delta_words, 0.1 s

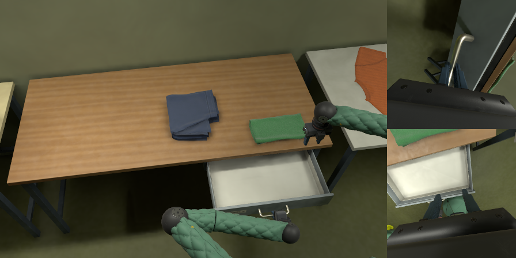R 518 1295 900, 0 100 0, 99 0 14, 50. L 370 1614 686, -10 70 71, -10 -71 69, 12. Base. Camera 1656, -1 80 60, 100 2 0

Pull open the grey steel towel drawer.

R right 0 L right 3 near 8 tipaway 0 close 12 B500500500
